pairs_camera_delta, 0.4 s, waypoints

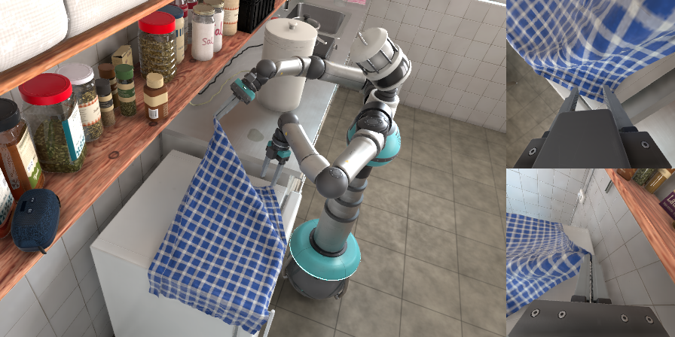R -119 -178 1289, -71 70 -9, -70 -70 10, 2. L 55 35 1375, -26 80 54, -61 -57 55, 47. Camera 1926, 12 -73 -67

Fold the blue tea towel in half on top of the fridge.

R: position x=+6 y=-12 z=-24 rotation rx=-0.3 ry=-0.5 rz=+0.4 grip=-2 | L: position x=+21 y=-11 z=+87 rotation rx=+6.4 ry=+3.2 rz=-3.9
